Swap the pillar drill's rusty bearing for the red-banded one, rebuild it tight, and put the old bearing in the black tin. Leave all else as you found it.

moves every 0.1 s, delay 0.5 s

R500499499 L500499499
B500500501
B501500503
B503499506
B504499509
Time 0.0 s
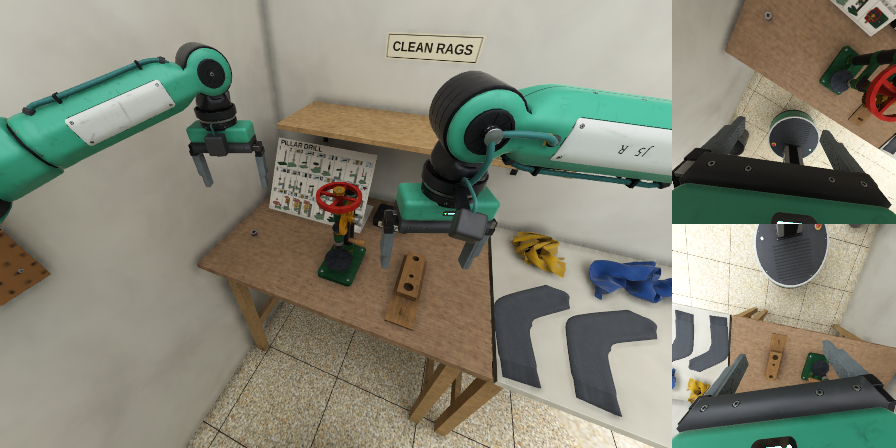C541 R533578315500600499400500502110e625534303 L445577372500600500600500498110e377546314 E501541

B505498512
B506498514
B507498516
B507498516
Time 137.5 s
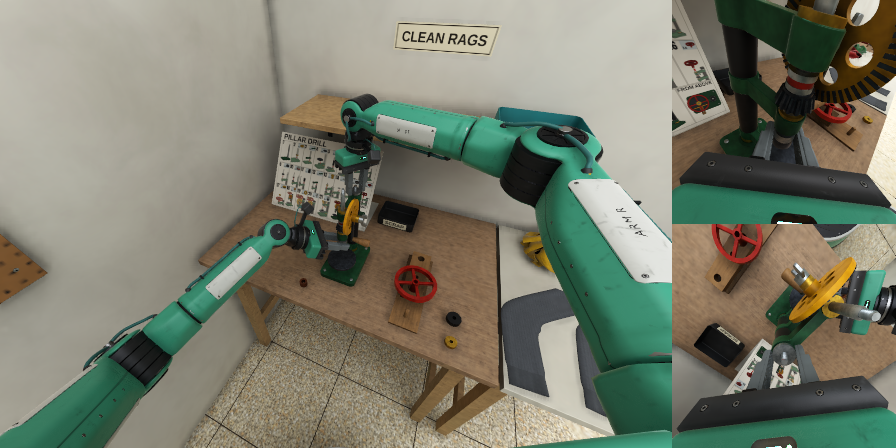C542 R515610403500600500412500453033e579550334 L507642384587542525527500404028e406629295 E495542

hold
R500494499
R500486499
R502476497
R506470493
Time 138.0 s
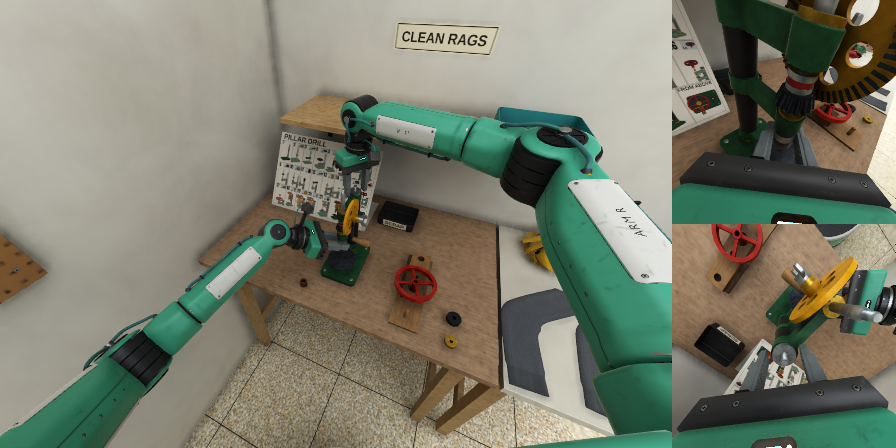C542 R515610403500600500412500453046e579550335 L507642384587542525527500404028e406629295 E495542

R514471485
R524478476
R532489469
R536500465e547498483
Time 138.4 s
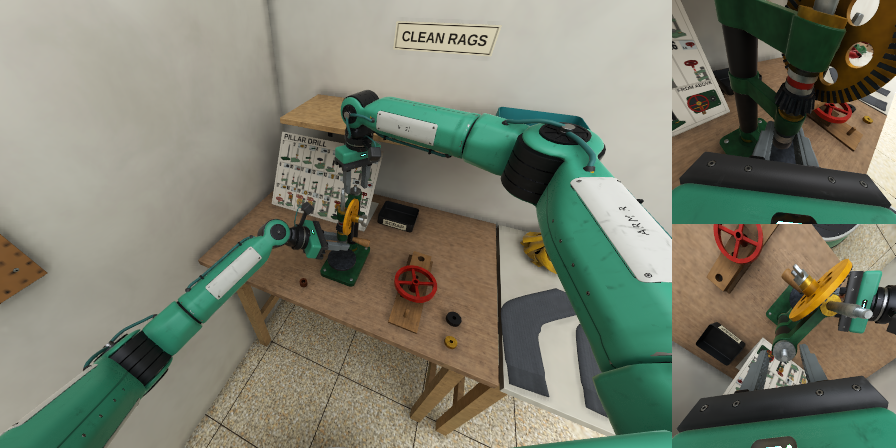C542 R515607403500600500412500453046e579549334 L507642384587542525527500404028e406629295 E495542

R537510463e545502482
R537515463
R536520465499499500503
R534524466
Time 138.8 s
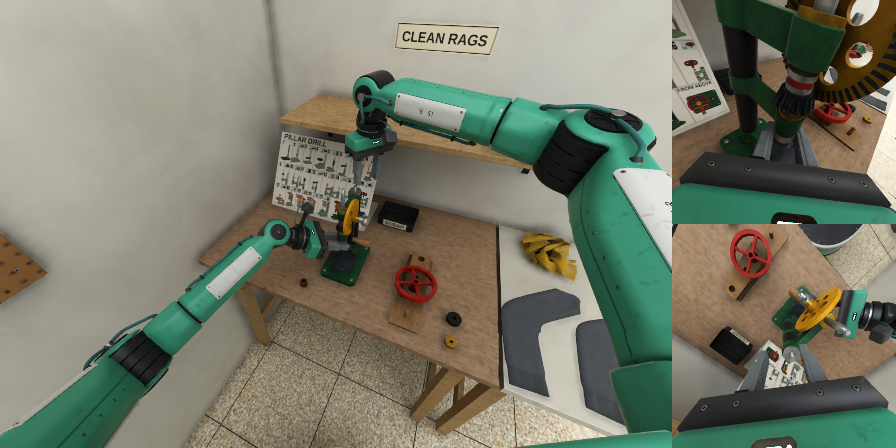C542 R522596395500600501412500453046e588543331 L507642384587542525527500404028e406629295 E495542

R532527467500500500505
R531530469
R530532470
R529534471499499499500e527513477
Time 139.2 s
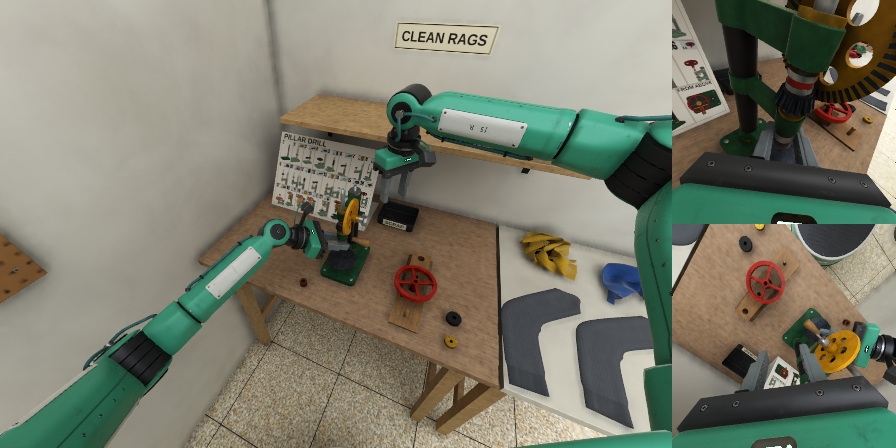C542 R538601379500600501412500453047e609543322 L507641384587542525527500404028e406629295 E495542

R527536472e522512479
R525538473
R525539475
R524539476
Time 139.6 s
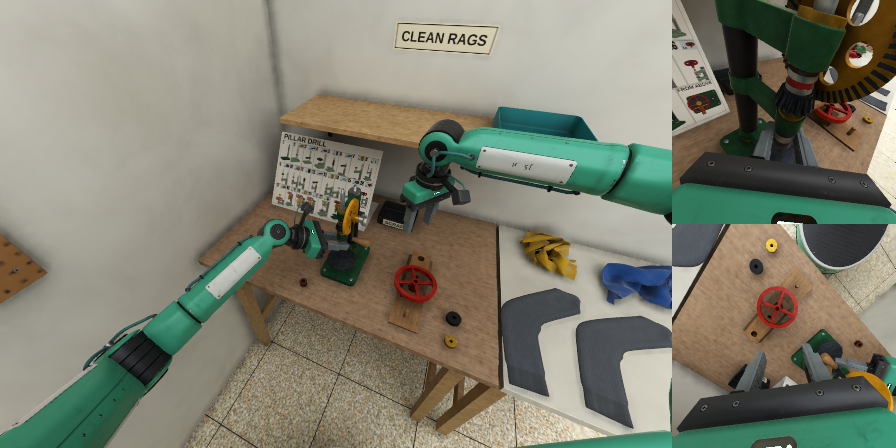C542 R552613366500600501412500452054e626550312 L507641384587542525527500404028e406629295 E495542

R523540476500499500500
R522541478
R522542479
R521542479e509511485
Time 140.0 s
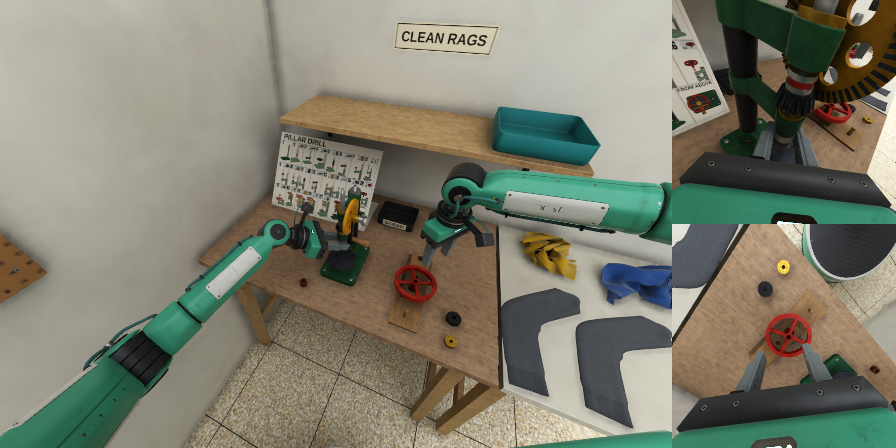C542 R564630354500600500413500451054e637556301 L507641384587542525527500404028e406629295 E495542

R517535482e506506490
R511524487e503506494
R505514492
R502505497
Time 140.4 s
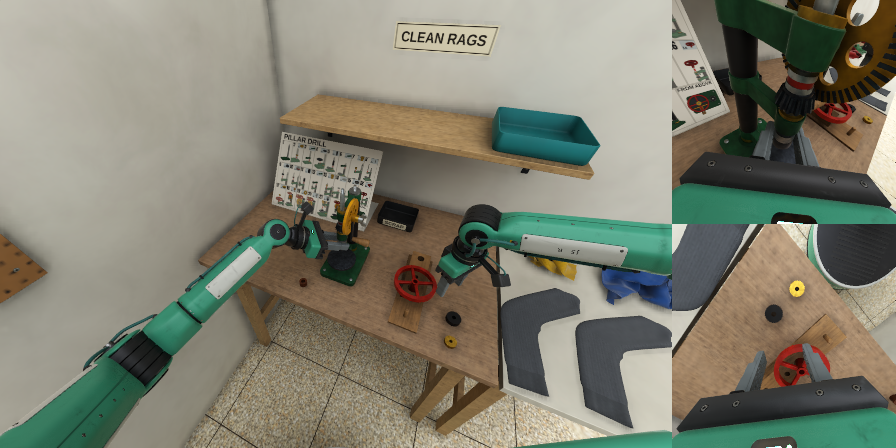C542 R574648344500600500413500451054e644563291 L507641384587542525527500404028e406629295 E495542

hold
hold
hold
hold
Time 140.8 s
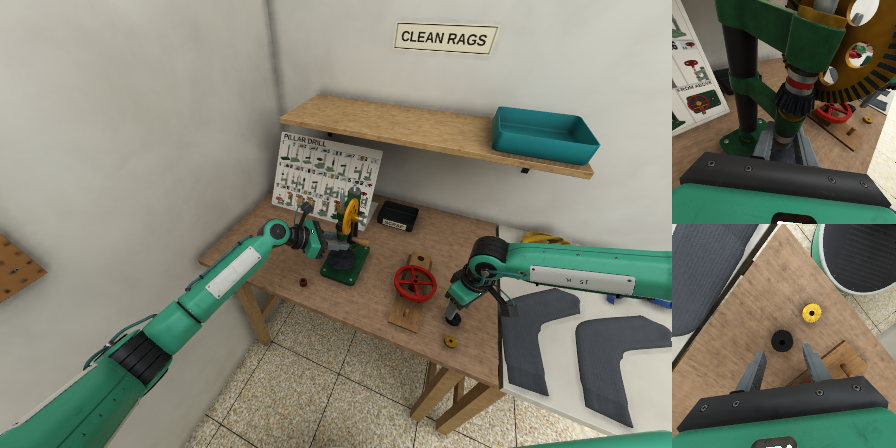C542 R580661337500600500413500451054e647567286 L507641384587542525527500404028e406629295 E495542

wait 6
R499506500500500500497
R499512500
R500517500
R500518500
R500516499
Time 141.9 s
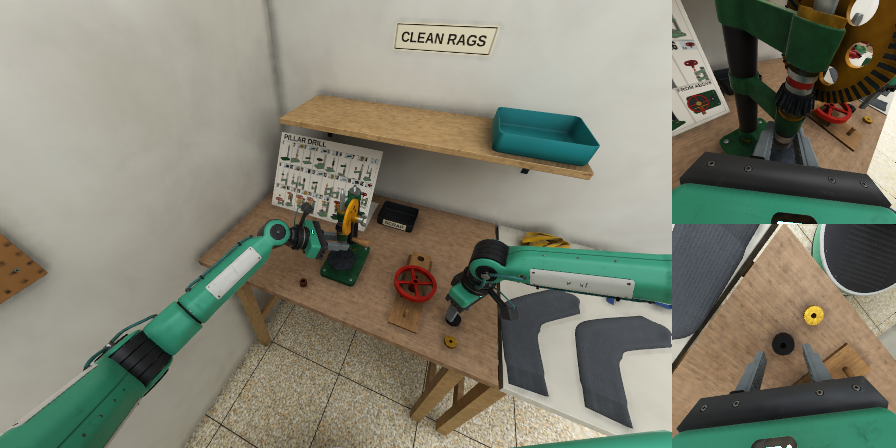C542 R581663337500600500413500451054e647567285 L507642384587542525527500404028e406629295 E495542

R500512500
R499506499
R499501499
hold
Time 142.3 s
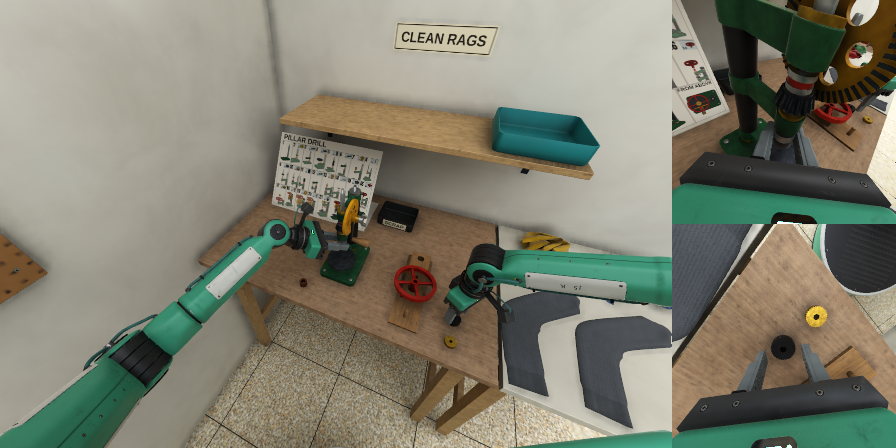C542 R581668337500600500413500451051e646569287 L507642384587542525527500404028e406629295 E495542

R499499500500500500460
R499499499500500500460
R499499499500500500462
hold
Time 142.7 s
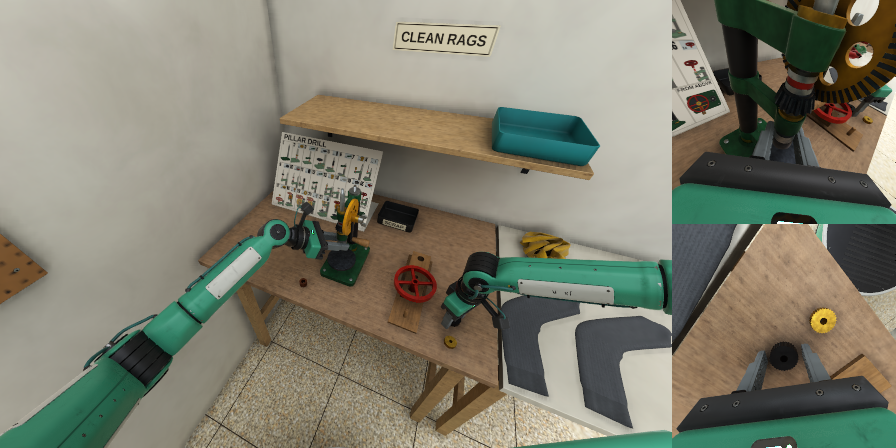C542 R581674337500600500413500451051e645571288 L507642384587542525527500404028e406629295 E495542

hold
hold
hold
hold
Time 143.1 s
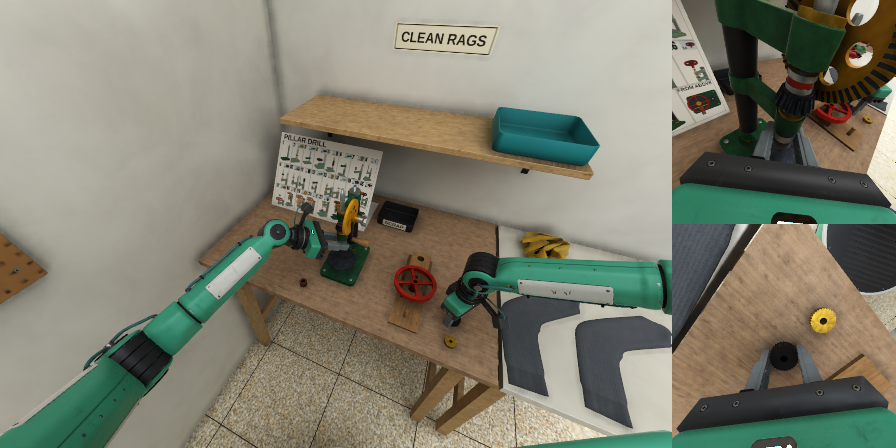C542 R581674337500600500413500451037e645572288 L507642384587542525527500404028e406629295 E495542

R500490499
R499482500
R495476504
R490472508
R483466514e492489514
R478461520e489487519
R475459523e485487523
R474460523
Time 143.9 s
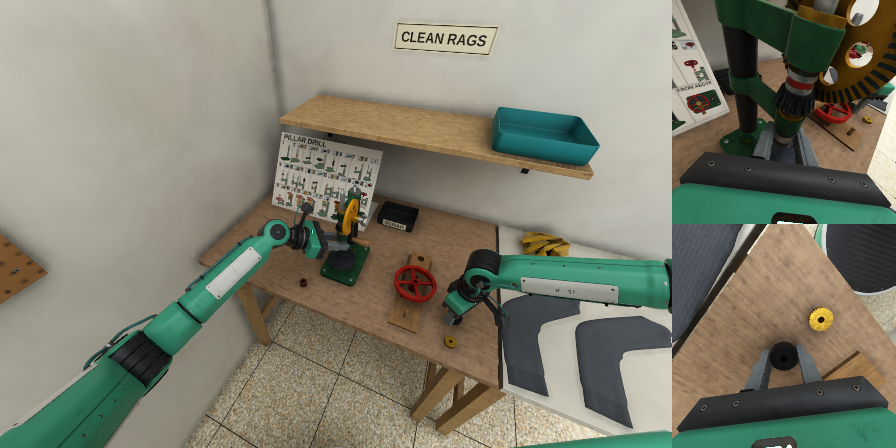C542 R581670337500600500413500451037e646570287 L507642384587542525527500404028e406629295 E495542

R474460524
R474460524
R474460524500501500500
R473460523
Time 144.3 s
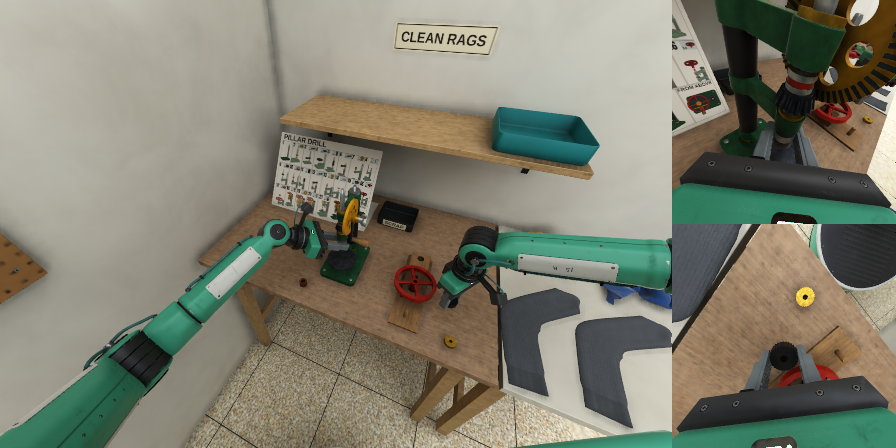C542 R575656344500600500413500451037e644566292 L507641384587542525527500404028e406629295 E495542

R473461524
R473461525e474483523
R473462525e473482522
R472462526501501500500
